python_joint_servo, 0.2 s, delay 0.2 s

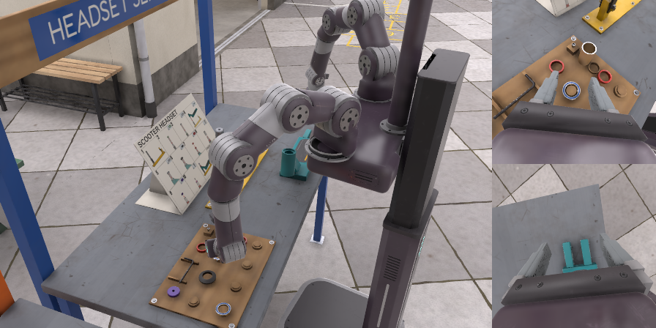R joints 37 41 58 62 -93 17 -47, 374 -513 121, 7 -43 -90, -99 -17 0, 94. L joints 63 71 35 77 77 49 -6, 323 347 60, 56 -52 -64, -69 -72 -1, 58. Torso joints 830. Base. Camera -263 1145 1008, 43 -71 -55, -86 -51 -1
right.servo_j([0.654, 0.707, 1.019, 1.090, -1.626, 0.304, -0.817])
right.gripper.move(0.094)
left.servo_j([1.107, 1.247, 0.618, 1.351, 1.342, 0.853, -0.107])
left.gripper.move(0.058)
torso.move(0.830)
base.move(0.000, 0.000, 0.000)

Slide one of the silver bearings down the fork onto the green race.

right.servo_j([0.654, 0.708, 1.018, 1.090, -1.625, 0.304, -0.818])
left.servo_j([1.109, 1.330, 0.603, 1.280, 1.337, 0.853, -0.104])
